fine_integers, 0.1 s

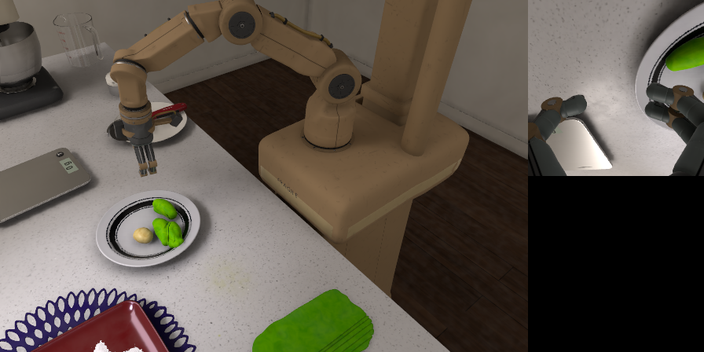R 423 -186 82, 5 -9 -99, 18 98 -8, 48, tips 0 -32 109, 10 31 109, -10 31 109. Camera 633 530 654, -45 -60 -66, -80 60 0
42335,-18600,8244,2748,30642,-1346,4835,0,-3181,10853,967,3071,10916,-967,3116,10941

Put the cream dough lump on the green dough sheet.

44989,-13759,8049,3037,30725,-812,4844,0,-3175,10855,967,3081,10905,-967,3141,10947
